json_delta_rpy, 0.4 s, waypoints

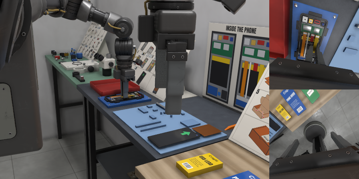R 318 -161 1061, 0 0 -100, -31 -95 0, 110. L 480 534 816, 0 0 -100, 13 -99 0, 10. Base. Camera 135 -508 1188, 34 89 -30, 94 -35 1

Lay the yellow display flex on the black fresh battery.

{"right": {"position": {"x": 0.2, "y": 0.1, "z": -0.1}}, "left": {"position": {"x": 0.1, "y": 0.2, "z": -5.7}, "grip": 0.08}, "base": {"forward": 0.1, "left": 0.0, "turn_left": 0.0}}
